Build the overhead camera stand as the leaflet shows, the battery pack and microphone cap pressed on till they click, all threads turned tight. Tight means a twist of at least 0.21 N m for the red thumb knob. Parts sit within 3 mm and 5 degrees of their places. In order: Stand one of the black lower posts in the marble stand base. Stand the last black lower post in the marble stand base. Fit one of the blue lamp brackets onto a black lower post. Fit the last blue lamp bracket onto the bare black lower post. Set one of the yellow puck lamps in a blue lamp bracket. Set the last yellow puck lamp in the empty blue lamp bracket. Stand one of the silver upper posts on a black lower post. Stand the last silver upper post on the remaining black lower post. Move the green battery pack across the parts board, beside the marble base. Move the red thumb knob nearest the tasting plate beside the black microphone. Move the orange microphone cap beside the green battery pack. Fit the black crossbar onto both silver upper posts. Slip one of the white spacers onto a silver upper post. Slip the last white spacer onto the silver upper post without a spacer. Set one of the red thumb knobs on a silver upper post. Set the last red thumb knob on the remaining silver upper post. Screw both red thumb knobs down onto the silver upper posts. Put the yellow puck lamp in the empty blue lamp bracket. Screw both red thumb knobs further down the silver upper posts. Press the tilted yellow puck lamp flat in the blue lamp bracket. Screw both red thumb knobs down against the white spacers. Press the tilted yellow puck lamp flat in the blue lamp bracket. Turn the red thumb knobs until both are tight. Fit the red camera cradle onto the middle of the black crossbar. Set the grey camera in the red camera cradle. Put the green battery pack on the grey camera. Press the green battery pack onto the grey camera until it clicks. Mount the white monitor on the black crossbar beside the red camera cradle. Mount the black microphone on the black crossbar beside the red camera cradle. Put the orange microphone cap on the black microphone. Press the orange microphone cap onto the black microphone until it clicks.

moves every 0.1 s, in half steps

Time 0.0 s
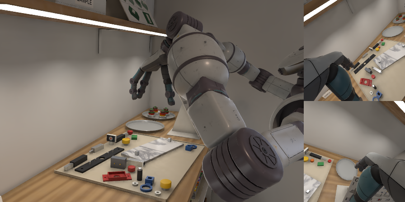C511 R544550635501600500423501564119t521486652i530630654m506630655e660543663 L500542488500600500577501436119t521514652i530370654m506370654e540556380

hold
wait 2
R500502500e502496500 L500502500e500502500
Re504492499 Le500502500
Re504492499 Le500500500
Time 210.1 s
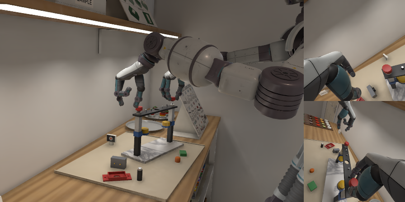C511 R527562602500600499407500463024t521534653i534579655m509579654e610521712 L476555525499600500594501467024t522473653i522412654m509445593e582527439

R503508519
hold
hold
hold
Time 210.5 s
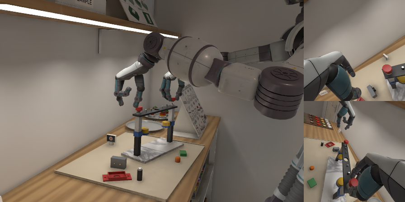C511 R528563604501600499407500462024t521534653i534579655m509579654e612521713 L476555525499600500594501467024t522473653i522412654m509445593e582527439

R500502500500500498500
R498506500
R498508500
R500510500
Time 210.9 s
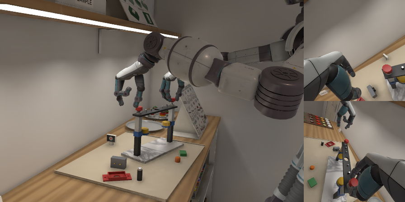C511 R527564604502600499407501462024t521534653i534579655m509579654e612522713 L476555525499600499594501467024t522473653i522412654m509445593e582527439

R500508500
R500508500
hold
hold
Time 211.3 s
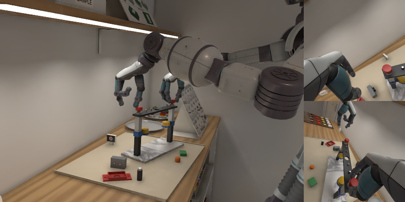C511 R527566604502600499407501462024t521534653i534579655m509579654e612522713 L476555525499600499594501467024t522473653i522412654m509445593e582527439

Rt501503499m500499500
hold
hold
hold
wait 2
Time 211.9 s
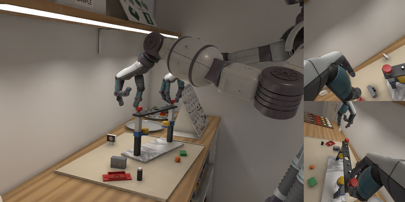C511 R527566604502600499407501462024t522534653i534579655m509579654e612522713 L476555525499600499594501467024t522473653i522412654m509445593e582527439

hold
Lt500501500i500498501m499500501
Lt499510501i501487502m499499512
Lt499524502i503475502m498484540
Lt500534499i507467499m499448556
Lt501531497i510473497m501431545
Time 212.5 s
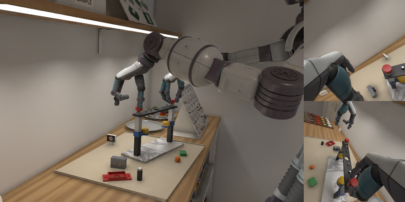C511 R527566604502600499407501462024t522534653i534579655m509579654e612523713 L476555525499600499594501467068t521495655i526386657m507428636e582527439

Li508484497m502445520
Lm502471502
hold
hold
